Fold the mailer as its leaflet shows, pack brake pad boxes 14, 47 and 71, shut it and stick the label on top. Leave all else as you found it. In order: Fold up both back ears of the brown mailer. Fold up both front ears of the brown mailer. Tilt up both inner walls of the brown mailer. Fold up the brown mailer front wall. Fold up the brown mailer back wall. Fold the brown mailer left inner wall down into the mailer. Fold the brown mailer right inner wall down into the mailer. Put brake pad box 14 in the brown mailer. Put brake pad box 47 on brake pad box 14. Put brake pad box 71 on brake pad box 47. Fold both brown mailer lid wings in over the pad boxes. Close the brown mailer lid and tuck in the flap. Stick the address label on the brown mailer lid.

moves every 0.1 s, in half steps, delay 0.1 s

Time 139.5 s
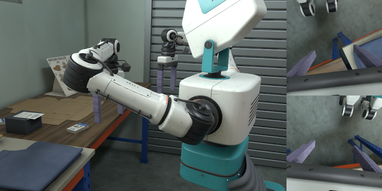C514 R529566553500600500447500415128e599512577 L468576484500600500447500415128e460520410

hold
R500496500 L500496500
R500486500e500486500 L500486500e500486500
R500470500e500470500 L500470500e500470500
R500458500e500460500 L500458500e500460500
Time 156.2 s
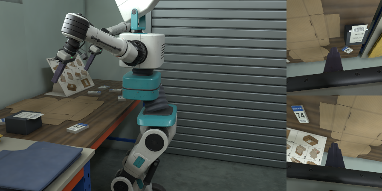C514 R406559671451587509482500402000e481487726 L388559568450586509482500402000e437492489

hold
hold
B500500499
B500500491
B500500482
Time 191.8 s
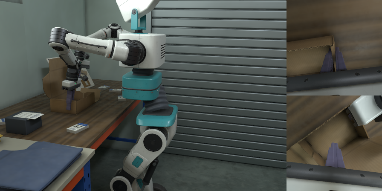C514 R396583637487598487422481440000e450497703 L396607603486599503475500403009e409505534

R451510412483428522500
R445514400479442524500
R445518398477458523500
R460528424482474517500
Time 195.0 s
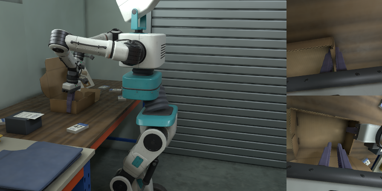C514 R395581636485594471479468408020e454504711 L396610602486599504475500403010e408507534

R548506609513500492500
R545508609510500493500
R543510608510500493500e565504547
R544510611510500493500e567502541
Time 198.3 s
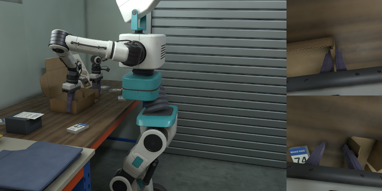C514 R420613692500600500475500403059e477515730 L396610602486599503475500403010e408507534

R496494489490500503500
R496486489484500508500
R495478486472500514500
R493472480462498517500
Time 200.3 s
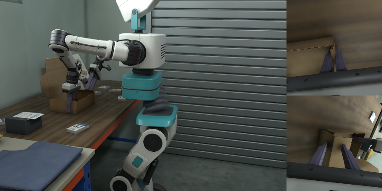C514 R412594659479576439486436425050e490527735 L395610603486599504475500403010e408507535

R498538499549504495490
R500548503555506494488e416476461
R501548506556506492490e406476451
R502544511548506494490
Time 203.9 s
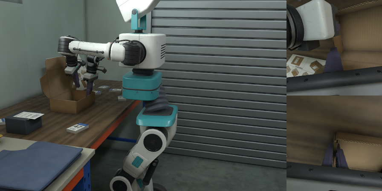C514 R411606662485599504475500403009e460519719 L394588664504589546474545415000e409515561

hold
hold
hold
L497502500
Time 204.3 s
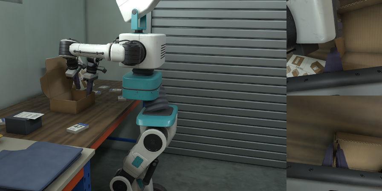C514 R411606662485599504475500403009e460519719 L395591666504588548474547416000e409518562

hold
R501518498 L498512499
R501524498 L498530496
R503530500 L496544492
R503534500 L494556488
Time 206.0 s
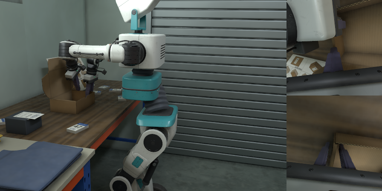C514 R411608661486599504475500403033e460520719 L394592666505588548474547416000e409520562

hold
hold
hold
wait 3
L503500500
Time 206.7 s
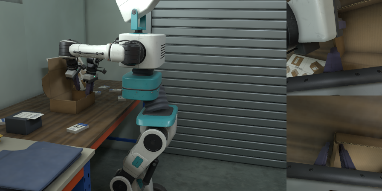C514 R411608661486599504475500403033e460520719 L394592666504588548474547416000e409519562

L504500498
hold
hold
hold
R500464500494500501500 L492476474e495480474
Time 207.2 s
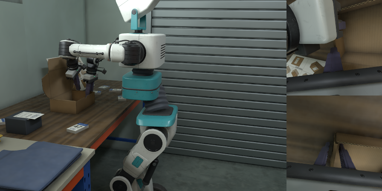C514 R411608661486599504475500403033e460520719 L395591666504588548474547416000e409518562

R502424501488500503500 L485452444e490466444
R502398504488502503500 L479446416e489464422
R505394514492510501500 L476454399
R518426539496536499500 L475464388497500500500
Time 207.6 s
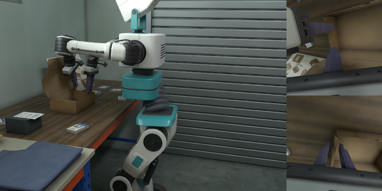C514 R412593662484599497475493404033e466514724 L392583655504588548474547416000e408512551

R529464565500564497500 L480474384494498501540
R532488577504578495500 L493480384489498504500
R532498577505580494500 L501482380486498509500e524464413
R533502575505578494500 L509484379483496509500
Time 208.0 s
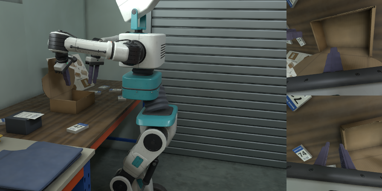C514 R417582674485599502437492422033e476510729 L388576630501590544474543414000e409508528

R533504575504578495540e536498515 L515484378480496510500
R532506577505580496540e535500514 L518484378479496511500
R532506577506580495540e532502511 L519484379478494513500
R533506575505578494540 L519484379478494513500
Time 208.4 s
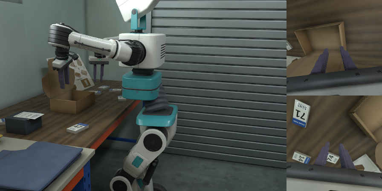C514 R424583691493599512404497472034e484510733 L391572603492594532473529408040e417500509

R533506575504578495530 L519486379476494512500
R532506574506578495500 L518484381476494512500e552488439
R532508574506578495500 L517484382478494513500e556496440
R532508577504578495500 L513488404482496511500e548504451
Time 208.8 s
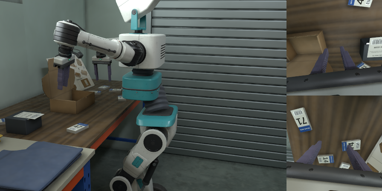C514 R431584708506599515405501532086e492512736 L395569577481597516476511404040e429498494

R533506575504580495500 L509492432485498506500
R533506575506578495500 L505496464490498503500
R530508576506578495500
R530506576506578495500
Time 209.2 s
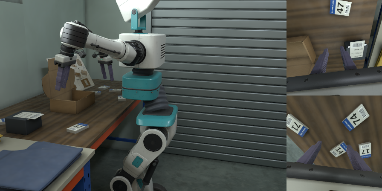C514 R439586725518598510441502581086e499514737 L397567561474596506478501403040e437500485

R530506573505574496500
R526506558504560495500
R519504542502544497500
R509502522503522500500
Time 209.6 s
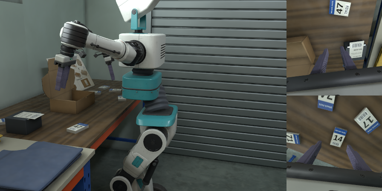C514 R445587740526597501493501600086e503516738 L397567561475597506478500402040e437499485

R502500507
hold
hold
hold
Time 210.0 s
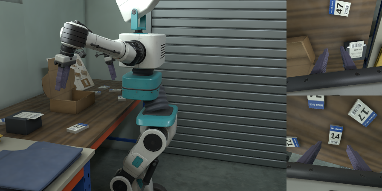C514 R447587743526597499503500600086e504516738 L397567561475597506478500402040e437499485

R500500500500500500500
hold
R501500498
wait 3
R500532503
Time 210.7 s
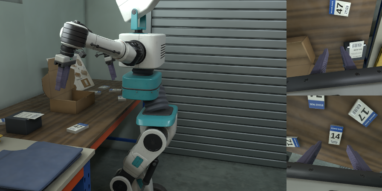C514 R447587743526597499503500600086e504516738 L397567561475597506478500402040e437499485

R504564505
R508584506e494510498 L500500500
R508588506
R508572503
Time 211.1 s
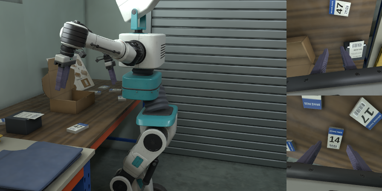C514 R448599744526597499503500600086e503518738 L397567561475597506478500402040e437499485

R507552500500500500467
R503528500
R500510500
R500502500
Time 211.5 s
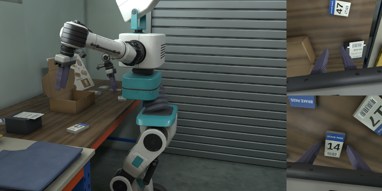C514 R449611744527596499503500600086e501520738 L397567561475597506478500402040e437499485

hold
hold
hold
hold
R500464500
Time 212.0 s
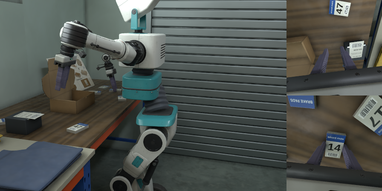C514 R449612744526597499503500600055e501520738 L397567561475597506478500402040e437499485

R498430496500496500500
R485420471502478501500
R469430441500456500500
R456448419500438500500
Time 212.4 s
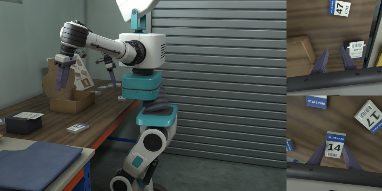C514 R447598740525597503491500600055e504518738 L397567561475597506478500402040e437499485

R451466405501428498500e443478489
R449476401500426497500
R449482401498424499500
R449486401497424500500
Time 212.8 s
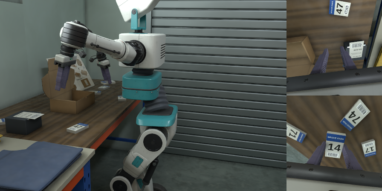C514 R436590719521596516440499580055e492514736 L397567561475597506478500402040e437499485

R449488401497426500500
R449488401500426500500e428480466
R449488401500424500500
R448488400498424499500
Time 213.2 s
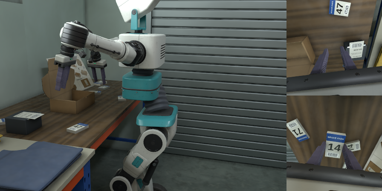C514 R424588697508596525406500533055e477511730 L397567561475597506478500402040e437500485

R448490400498424499500
R449490401499426502500
R449488401499426502500
R449488401498424499500e449490451
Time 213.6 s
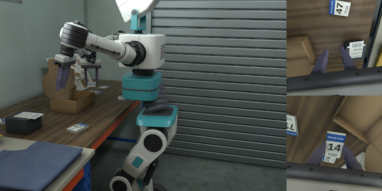C514 R413585675493596526403500475055e462508719 L397567561475597506478500402040e437500485

R449490401498424499500e453488449
R448492403499424502500e457494447
R448492403499424502500e462498448
R449494401499424502500
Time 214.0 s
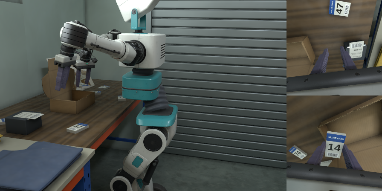C514 R401583653481597518434500425055e451506708 L397567561475597506478500402040e437499485

R453498406499428502500
R467516435500450500500
R483528467500474500500
R494522488499490502500
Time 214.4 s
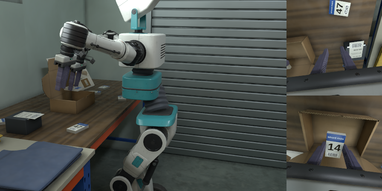C514 R393585635475597508473501404055e444508697 L397567561475597506478500402040e437499485

hold
R502500501500500500500
hold
hold
R500530500
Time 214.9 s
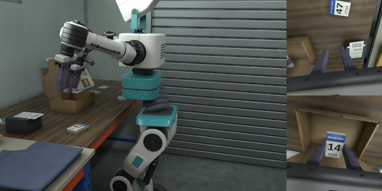C514 R392587635475597507475500403055e443510696 L397567561475597506478500402040e437499485

R498564499
R500582497
R500584500
R500570500
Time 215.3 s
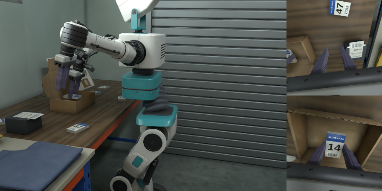C514 R392599634475597507475500403055e442516695 L397567561475597506478500402040e437499485

R500550500499500502514
R500526500
R500510500
hold
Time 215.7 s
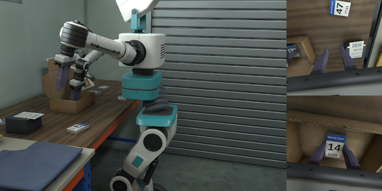C514 R392611634474596506475500403064e441522694 L397567561475597506478500402040e437499485

hold
hold
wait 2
R500462500 L506506495500476500500
R502422501 L514512491500450500500
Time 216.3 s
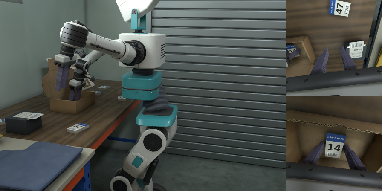C514 R392610634475597506475500403069e441523694 L397567561474597505480500402040e437499485

R500394503 L520516487500434500500
R506386509500500497471 L521520486500424500500
R525398537 L522520484500420500500e478484529
R546420568 L522520484500418500540e479482527
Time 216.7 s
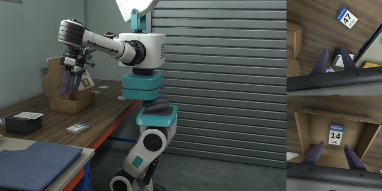C514 R393590635475597506475499403069e443511697 L401570558475597493525500403040e433498489

R561442589500498500500 L524518485500418500540e481488525
R566458595e582476587 L524520485500420500540e480496523
R568468599501498498500 L522520484500420500540e484498518
R568472602 L522520484500418500540e489500512
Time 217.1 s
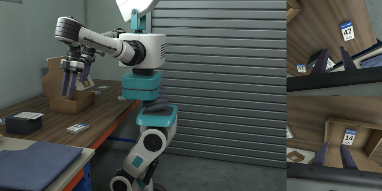C514 R407574656474596505477499403040e458504715 L407575554485596479581500442046e428495495

R570474603 L524520485500418500540e492504507
R568474599501498498500 L524520485500420500540e496510499
R555478580 L522518484500420500540e500510493
R539486557 L522520484500420500536e505512486
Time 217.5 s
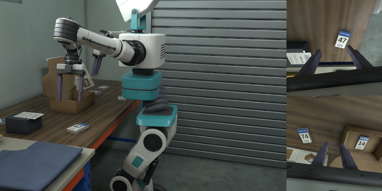C514 R421568677474596505478499402040e483505732 L412580551500597474600500500099e426496497

R520494530 L522520484500420500500e511512478
L522520484500420500500e515514476
L522520484500420500500e520516470
L521520486499422502500e523516470
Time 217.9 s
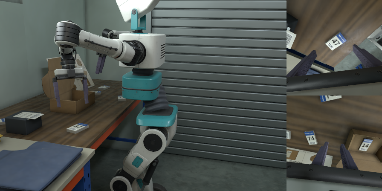C514 R425567682474597505478500402040e492507735 L417584547516597479581500559124e429499493

L517516488499436502500
L512510491500456500500
L506504495500478500500
hold
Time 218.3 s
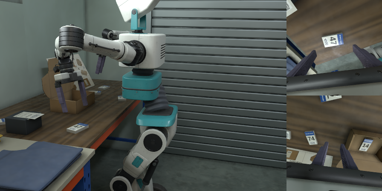C514 R425567683475597506478500402040e492507735 L420587545523597487549500587124e433502487

L499500502500500500500
hold
L500506500
L502532497500500500500e498524493
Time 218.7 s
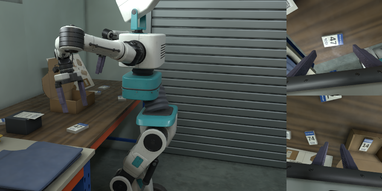C514 R425567683475597506478500402040e492507735 L420587545523597488548500588124e434503487

L503562492500498500500e495540494
L504582491
L506586492e493542500
L506572495e493540502
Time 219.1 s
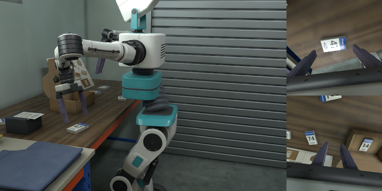C514 R425567682475597506478500402040e492506735 L421599544523596488547500588124e432509487

L505552496502498501468e496522502
L503528500e498508503
L503510500e501504498
L500502500
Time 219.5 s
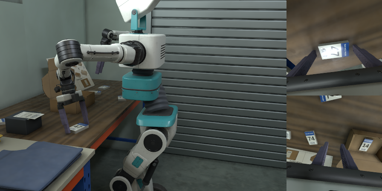C514 R425567683475597506478500402040e492507735 L422612543523597488547500589121e431515487

hold
hold
hold
L500502500499500502497
hold
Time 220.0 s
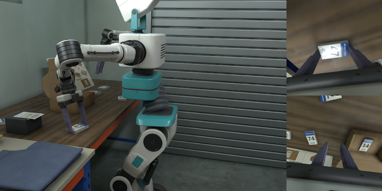C514 R425567683475597506478500402040e492507735 L422611543523597488546499589095e431515487

hold
L498466499
L498432503500504500500
L492420527500524500500
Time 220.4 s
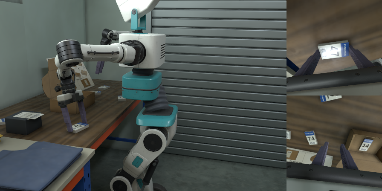C514 R425567683475597506478500402040e492507735 L422609543523597488546500589094e432514486

L484428551498548499500
L477448570498564499500
L474466581500572500500e435466592
L474478583500574500500e442472596
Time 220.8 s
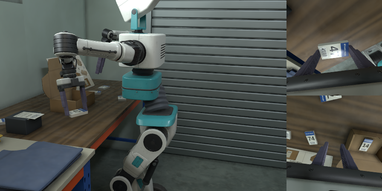C514 R425567683475597506478500402040e492506735 L419594553518597481572500569094e425508495

L473482582500574500500e452482596
L473486582500574500500e462486589
L473488582501576498500e471488584
L473488582501576498500
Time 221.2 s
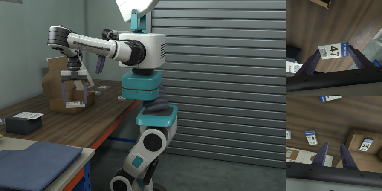C514 R425567683475597506478500402040e492506735 L413589571505596474598500518094e413503517

L473488582502574501500
L473488582502574501500
L473488582502576501500
L473488582502576501500
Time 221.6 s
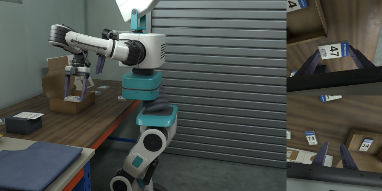C514 R425567683475597506478500402040e492506735 L407587590490596476592500461094e410502534

L473490582500574500500
L473490582500576500500
L473490582501576498500e503494540
L473490582501576498500e502500537
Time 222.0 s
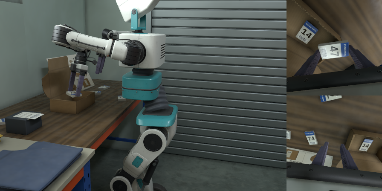C514 R425567683475597506478500402040e492506735 L401585608478596485555500417094e409502545

L473492582502576501500e501506531
L473496582502576501500
L473498578502572501500
L482514554502550501500
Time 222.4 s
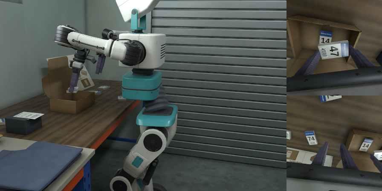C514 R425567683475597506478500402040e492507735 L395583627475597500500500400094e409503553

L491528528502526501500
L497522510500510500500
hold
hold
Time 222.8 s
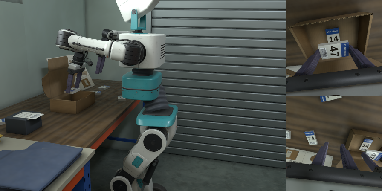C514 R425567683475597506478500402040e492507735 L392587635475597506475500403094e409507557

L500500500502500501500
hold
hold
L500524500
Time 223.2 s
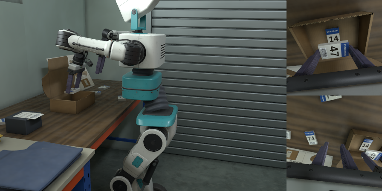C514 R425567683475597506478500402040e492507735 L392587635475597507475500403094e409507557

L500552500
L500570503
L500570503
L502560501
